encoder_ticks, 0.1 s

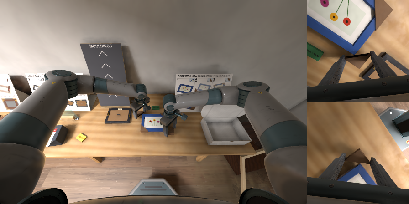R joints 76 27 -105 111 76 -82 -138, 470 -114 46, -11 -11 -99, -71 70 0, 76. L joints 82 22 -110 95 72 -73 -55, 608 100 48, 11 11 -99, -71 70 0, 76. Torso joints 850. Base. Head 0 48. Camera 137 0 713, 66 0 -75, 0 -100 0
2911,2358,857,3314,2909,1115,473,76,2981,2294,797,3134,2864,1219,1425,76,850,0,0,2048,2049,2595

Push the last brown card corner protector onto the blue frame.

2909,2350,857,3304,2909,1114,471,71,2978,2289,796,3135,2862,1218,1432,71,850,0,0,2048,2048,2595
